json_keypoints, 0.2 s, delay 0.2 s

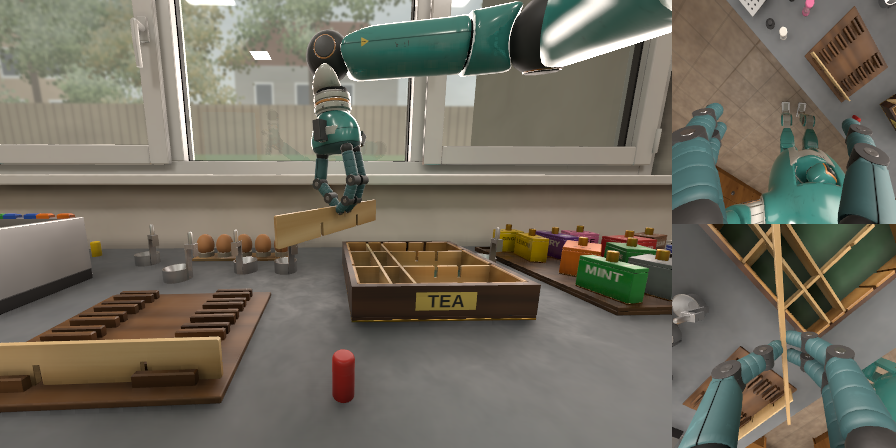R 457 -378 169, -8 -3 -100, -99 -11 9, 0, tips 0 -8 145, 12 7 146, -12 7 147. L 486 145 416, 0 0 -100, 0 -100 0, 126, tips 0 75 145, 12 -74 147, -12 -74 147. Base. Head -46 9. Camera 165 -67 205, 69 -71 -16, -72 -70 0
{"right": {"points": [466.9, -375.2, 288.6, 466.7, -377.3, 168.2, 446.9, -379.5, 170.0], "thumb": [0.0, -8.0, 144.6], "index": [11.5, 7.4, 145.9], "middle": [-11.5, 7.4, 146.6]}, "left": {"points": [485.7, 144.9, 535.7, 485.6, 71.8, 415.8, 485.4, 217.9, 415.7], "thumb": [0.0, 75.1, 145.4], "index": [11.5, -74.1, 146.5], "middle": [-11.5, -74.1, 146.5]}, "base": [0.0, 0.0, 0.000], "head": [-0.801, 0.161]}

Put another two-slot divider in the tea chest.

{"right": {"points": [431.8, -441.7, 288.4, 432.7, -444.8, 168.0, 414.5, -452.9, 169.8], "thumb": [0.0, 21.5, 125.0], "index": [11.5, -15.9, 133.5], "middle": [-11.5, -17.9, 132.2]}, "left": {"points": [485.8, 144.9, 535.6, 485.7, 71.9, 415.6, 485.5, 218.0, 415.7]}}
